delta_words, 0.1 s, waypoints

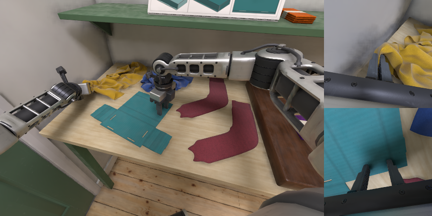R 4 416 416, -1 100 0, 57 0 82, 40. L -389 397 549, -20 49 85, 97 0 23, 4. Base. Head -18 45. Camera 429, 0 70 71, 100 0 0

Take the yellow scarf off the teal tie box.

R left 1 up 20 near 16 cw 1 tipright 1 open 40 L right 21 away 5 cw 3 open 3 B500500500 E496498
